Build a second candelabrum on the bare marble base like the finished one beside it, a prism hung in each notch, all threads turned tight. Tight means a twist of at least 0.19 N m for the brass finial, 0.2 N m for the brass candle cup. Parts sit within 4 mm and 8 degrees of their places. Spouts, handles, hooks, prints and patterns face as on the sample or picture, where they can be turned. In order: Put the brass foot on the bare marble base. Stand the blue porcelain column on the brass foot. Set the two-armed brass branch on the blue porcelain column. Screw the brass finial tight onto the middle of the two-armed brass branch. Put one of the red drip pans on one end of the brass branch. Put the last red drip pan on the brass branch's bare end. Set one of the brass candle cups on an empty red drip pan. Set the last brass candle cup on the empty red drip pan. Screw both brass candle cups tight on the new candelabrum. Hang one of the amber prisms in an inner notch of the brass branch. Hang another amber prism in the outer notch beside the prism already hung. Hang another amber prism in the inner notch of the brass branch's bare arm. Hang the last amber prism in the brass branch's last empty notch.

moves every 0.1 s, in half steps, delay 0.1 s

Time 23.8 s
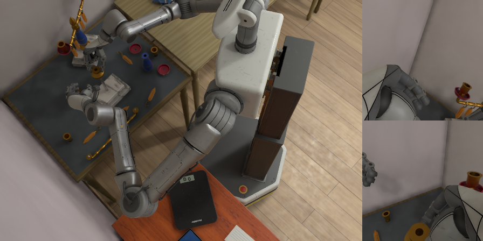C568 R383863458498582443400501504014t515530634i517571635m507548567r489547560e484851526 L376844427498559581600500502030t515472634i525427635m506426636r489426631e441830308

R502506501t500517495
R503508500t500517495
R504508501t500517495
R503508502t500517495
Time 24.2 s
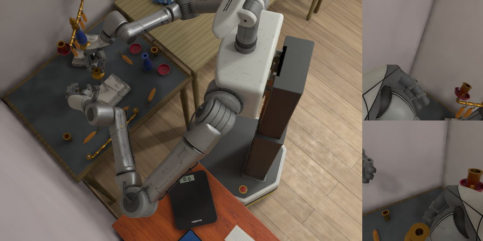C568 R383865457498582443400500504014t515530634i517571635m507548567r489547560e484852526 L376844427498559581600500502030t515472634i525427635m506426636r489426631e441830308

R503508502t500517495
R504506501t500517495e499496502
Rt500517495
R502498501t500517495
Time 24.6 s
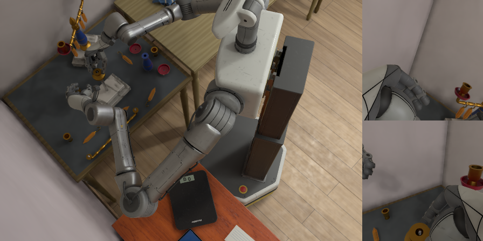C568 R383867457498582443400501504014t515530634i517571635m507548567r489547560e485852526 L376844427498559581600500502030t515472634i525427635m506426636r489426631e441830308

Rt500517495
Rt500517495
R503496502t500517495
Rt500517495
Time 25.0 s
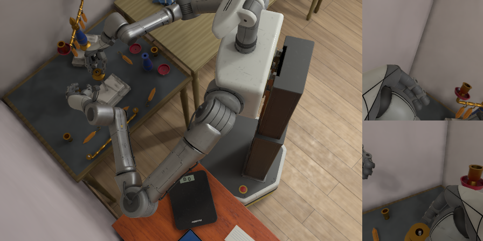C568 R383868457498582443400500504014t515530634i517571635m507548567r489547560e485852526 L376844427498559581600500502030t515472634i525427635m506426636r489426631e441830308

R503496502t500517495
R503496502t500517495
Rt500517495
R503496502t500517495
Rt500517495
Rt500517495
R503514502t500517495
R503542502t500517495
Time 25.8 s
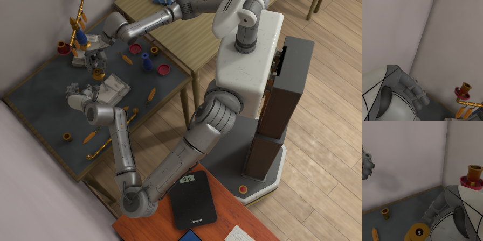C568 R383867458498582443400500504014t515530634i517571635m507548567r489547560e485852526 L376844427498559581600500502030t515472634i525427635m506426636r489426631e441830308

R504562501t500517495
R503566500t500517495
R502568501t500517495
R503566502t500517495
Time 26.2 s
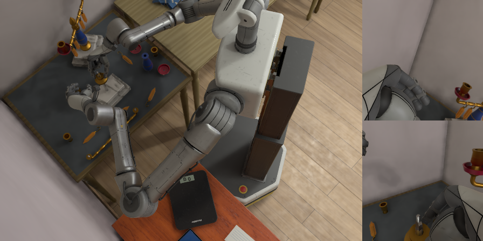C568 R383879458498582443400501504014t515530634i517571635m507548567r489547560e488856524 L376844427498559581600500502030t515472634i525427635m506426636r489426631e441830308

R504568501t500517495
R503566500t500517495
R503560502t500517495
R503552502t500517495
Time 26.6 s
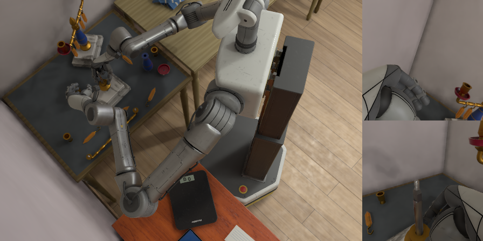C568 R383895458498582443400501504014t515530634i517571635m507548567r489547560e491861520 L376844427498559580600500502030t515472634i525427635m506426636r489426631e441830308

R503538502t500517495
R504526501t500517495
R503514500t500517495
R502504501t500517495
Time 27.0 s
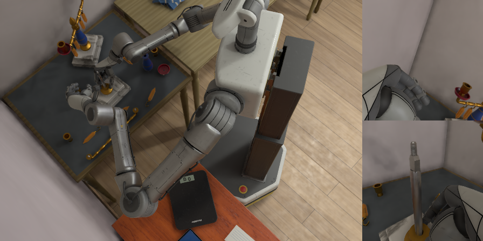C568 R383905458498582443400501504014t515530634i517571635m507548567r489547560e493864517 L376844427498559581600500502030t515472634i525427635m506426636r489426631e441830308

Rt500517495
Rt500517496
Rt500516496
Rt500508498i501492498
Rt500500499i500501500
Rt500499500
hold
Rt500499500i500501500
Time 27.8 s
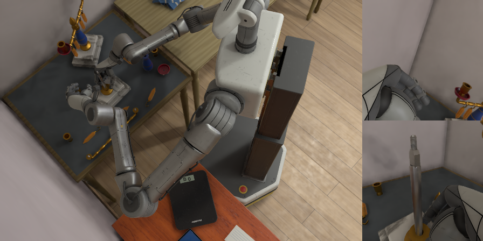C568 R383905458498582443400500504017t515528634i517573636m507548567r489547560e493864517 L376844427498559581600500502030t515472634i525427635m506426636r489426631e441830308

Rt500499500
Rt499495500i500505500m500500501r500499501
Rt499492500i500508500m500499506r500498505
R504486515t499494500r500497507
R506466539m500500506r500497507
R516452556497502500500m500500506r500499506
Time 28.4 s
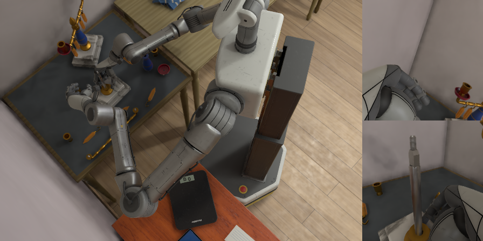C568 R383904459498582443400500504028t514521634i517581636m507547572r489545565e493863518 L376844427498559581600500502030t515472634i525427635m506426636r489426631e441830308

R534450562493504500500i499500500m500500506e533486561
R554450559489506502500e554494562
R568450557488508503500t500501500m500500502r500500501
R573454556486510502500i500499500
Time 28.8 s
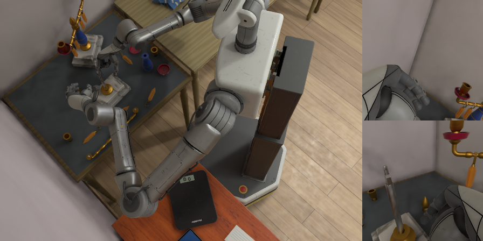C568 R389894471495580440400500508029t514520634i516582636m507547579r489544571e501861530 L376844427498559581600500502030t515472634i525427635m506426636r489426631e441830308

R578460556484510501500
R578468559483510503500
R580480560483510503500 L502498501
R583496560483510503500
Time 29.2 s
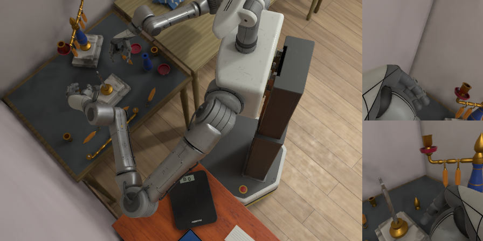C568 R405885483488573433401499516028t514521634i516581636m507547580r489544571e520862540 L376844427498559581600500502030t515472634i525427635m506426636r489426631e441830308

R583510560483510503500
R581520559483510503500
R579526558483510503500
R570526551486510502500
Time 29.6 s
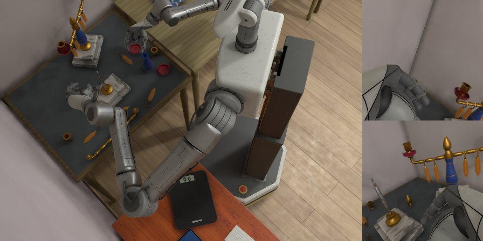C568 R424886497480563425403499525027t514521634i516581636m507547580r489544571e548860547 L376844427498559581600500502030t515472634i525427635m506426636r489426631e441830308

R555522540489508502500
R534514525492504501500
R515506511
R503500500500500500500
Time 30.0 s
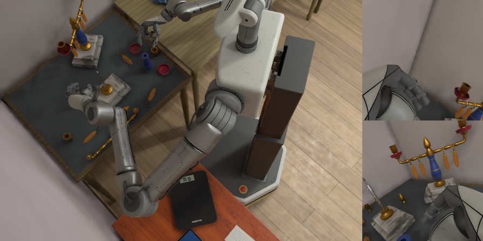C568 R433890505476557422404500530027t514521634i516581636m507547580r489544571e558858549 L376844427498559580600500502030t515472634i525427635m506426636r489426631e440830308

hold
R501498498
Ri500499500
R500506490t500501500i500498500
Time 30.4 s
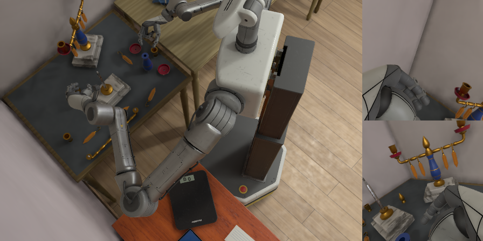C568 R433890505476557422404500530027t514521634i516581636m507547580r489544571e558857549 L376844427498559580600500502030t515472634i525427635m506426636r489426631e440830308

R495516476
R493522465
R491522461
R491522464
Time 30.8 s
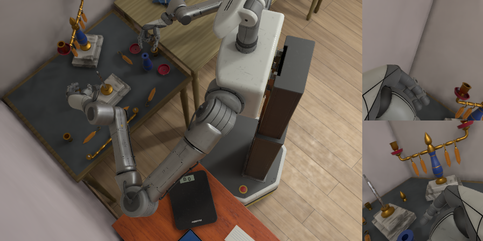C568 R432893501476557422404500529026t514521634i516580636m507547580r489544571e557861545 L376844427498559580600500502030t515472634i525427635m506426636r489426631e440830308

R494520468i500499500
R496514478t501503500i500495500
R498508489t501505500i500494500
R499502494i500494500
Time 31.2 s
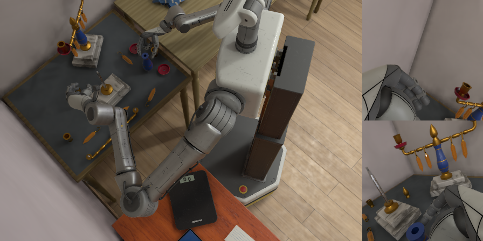C568 R430898494476557422404500529024t514522634i516578636m507547580r489544571e555867539 L376844427498559580600500502030t515472634i525427635m506426636r489426631e440830308

Rt501504500i500494500
Rt501504500i500494500
Rt500504500i500493500
Rt501504500i501493500
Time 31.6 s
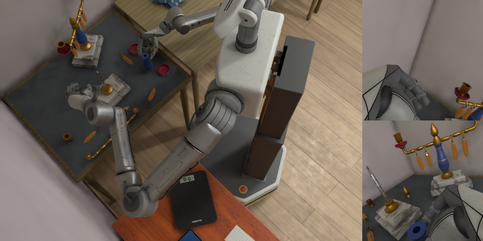C568 R430898493476557422404500530015t515528634i516570636m507547580r489544571e554867539 L376844427498559580600500502030t515472634i525427635m506426636r489426631e440830308

Rt500504499i501494498
Rt501512497i502488496m500500497r500500498
R501500498t502520494i503482493r500500497
Rt502521494i503481493m500500496r500500497
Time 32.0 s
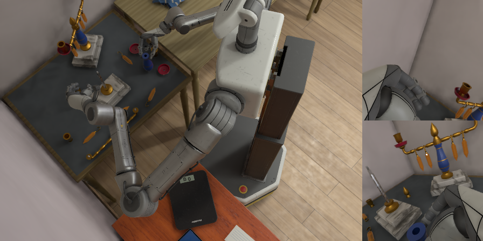C568 R430898494476557422404500530013t515528634i517567636m507547579r489544571e554867539 L376844427498559580600500502030t515472634i525427635m506426636r489426631e440830308

Rt502521494i503480493m500500497r500500497
Rt502521494m500500497r500500497
Rt502521494m500500497r500500497
R503492500t502521494m500500497r500501497
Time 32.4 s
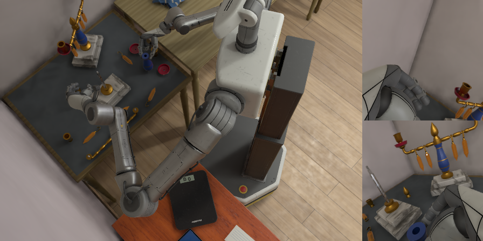C568 R430898493476557422404500530012t515529634i517566635m507548574r489544566e554867538 L376844427498559580600500502030t515472634i525427635m506426636r489426631e440830308

R501466498t502521494m500500497r500501497
R498440496t502521494m500500497r500501497
R490430490t502521494m500500497
R477428481500498500500t502521494m500500497r500501498
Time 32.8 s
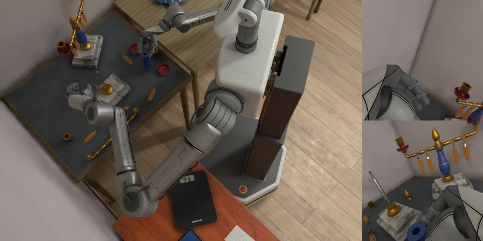C568 R429890493476557422405500530012t515529634i517566635m507548570r489545562e553867539 L376844427498559580600500502030t515472634i525427635m506426636r489426631e440830308

R460426471t502522493m500501498
R448424462500498500500t502522493r500502499
R445426457500498500500t502521494
R445426457500498500500t502521494
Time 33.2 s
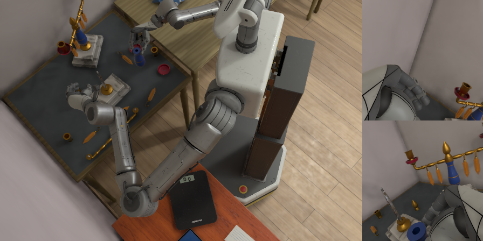C568 R421877487477557422404500529012t515530634i517566635m507549568r489546560e543867539 L376844427498559580600500502030t515472634i525427635m506426636r489426631e440830308

R445424457t502521494
R446424458499498502500t502521494
R446426458t502521494
R443426459t502521494
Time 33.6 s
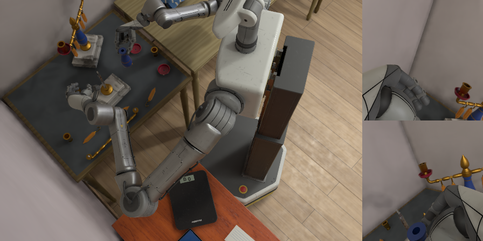C568 R409861478478557421404500527012t515530634i517566635m508549568r489547560e524866536 L376844427498559580600500502030t515472634i525427635m506426636r489426631e440830308

R443426459502498501500t502521494
R445426457t502521494
R445426457500498500500t502521494
R443428459t502521494
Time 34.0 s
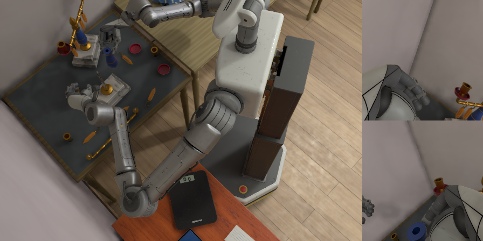C568 R395844468479558421403500526012t515530634i517566635m507549568r489547560e499859532 L376844427498559580600500502030t515472634i525427635m506426636r489426631e441830308

R442436458499498502500t502521494
R445452460499496502500t502521494
R466494475t502521494
R490528490500498500500t502521494
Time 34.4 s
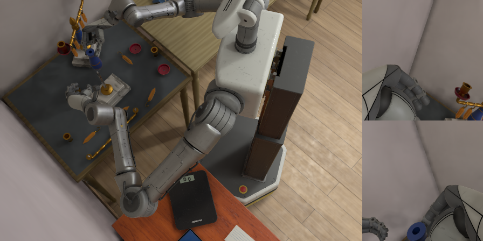C568 R383833459481557420403500523012t515530634i517566635m507549568r489547560e486852527 L376844427498559580600500502030t515472634i525427635m506426636r489426631e441830308

R503528502t502521494
Rt502521494
R503500502500500503500t502521494
R503498500t502521494
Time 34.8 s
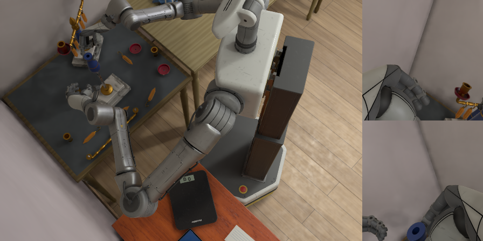C568 R382837458482557420402500522012t515530634i517566635m507549568r489547560e487854525 L376844427498559580600500502030t515472634i525427635m506426636r489426631e441830308

R503498500500500500500t502521494
R503498502t502521494
R506502502502500497500t502521494
R509504501505500496500t502521494
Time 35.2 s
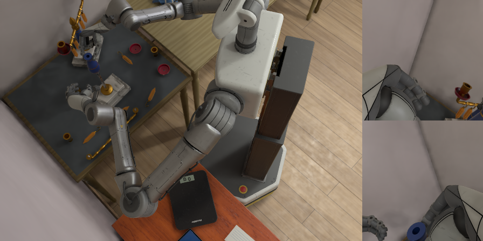C568 R382838458482558420402500522012t515530634i517566635m508549568r489547560e486853526 L376844427498559581600500502030t515472634i525427635m506426636r489426631e441830308

R507506500t502521494
R504508501t502521494
R504508501t502521494
R503508502t502521494
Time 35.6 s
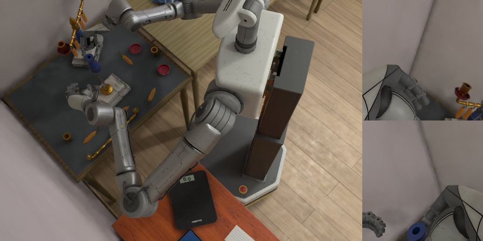C568 R382839458483560422402501522012t515530634i517566635m507549568r489547560e487854526 L376844427498559581600500502030t515472634i525427635m506426636r489426631e441830308

R503508502t502521494
R503508502t502521494
R503508500t502521494
R503508500t502521494
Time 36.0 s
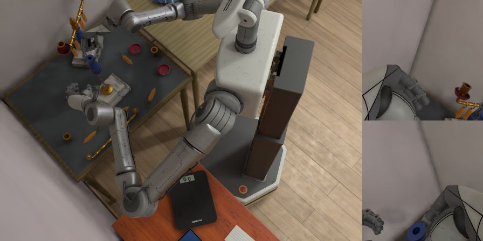C568 R382842458483560422402501522012t515530634i517566635m507549568r489547560e488855525 L376844427498559581600500502030t515472634i525427635m506426636r489426631e441830308

R503508502t502521494
R503508502t502521494
R503508502t502521494
R504508501t502521494
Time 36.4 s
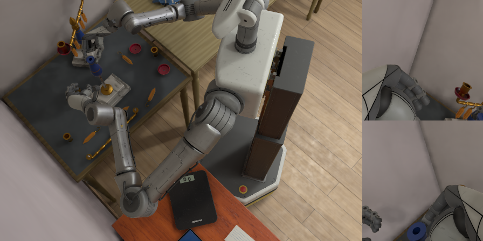C568 R382844458483560422402501522012t515530634i517566635m507549568r489547560e489856525 L376844427498559581600500502030t515472634i525427635m506426636r489426631e441830308

R504508501t502521494
R502506501t502521494
R502504501t502521494
Rt502521494
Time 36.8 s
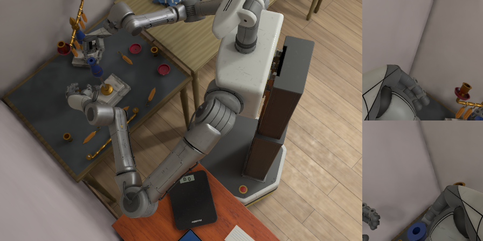C568 R382846458483560422402501522012t515530634i517566635m507549568r489547560e490857525 L376844427498559581600500502030t515472634i525427635m506426636r489426631e441830308

Rt502521494
Rt502521494
Rt502521494
Rt502521494
R503496502t502521493
R505496504t502521493
Rt502521494
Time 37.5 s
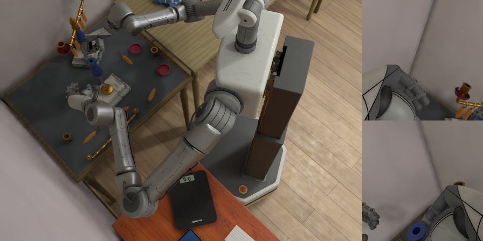C568 R382847458483560422402501522012t515530634i517566635m507549568r489547560e490857524 L376844427498559581600500502030t515472634i525427635m506426636r489426631e441830308

Rt502521494
Rt502521494
Rt502521494
R503506500t502521494
R503530500t502521493
R503554502t502521493
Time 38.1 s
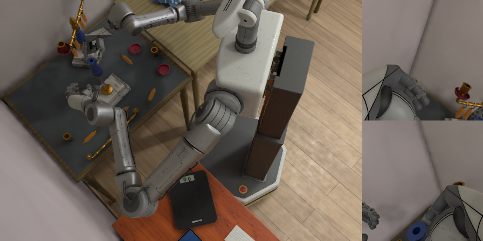C568 R382847458483560422402501522012t515530634i517566635m507549568r489547560e490857525 L376844427498559581600500502030t515472634i525427635m506426636r489426631e441830308

R503566502t501521494
R503568502t501521494
R503568502t501521494e517516493
R504562501t501521494
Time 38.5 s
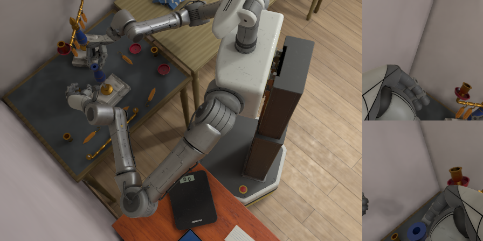C568 R382861458483560421402501522012t515530634i517566635m508549568r489547560e495862522 L376844427498559581600500502030t515472634i525427635m506426636r489426631e441830308

R504556501t501521493
R502544501t501521493
R503530502t501521493
R504518501t501521494
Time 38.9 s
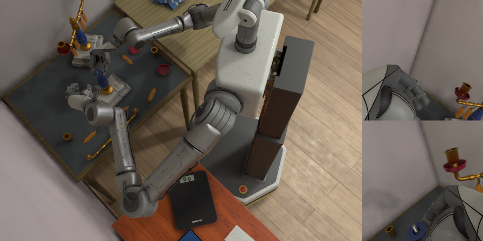C568 R382873458483559421402501522012t515530634i517566635m508549568r489547560e498865521 L376844427498559581600500502030t515472634i525427635m506426636r489426631e441830308

R504508501t501521494
Rt501521494
Rt501521494
Rt501521494
Rt501514496i502487496 L499502504499502502500t500502500i500497500m500498499r500498500
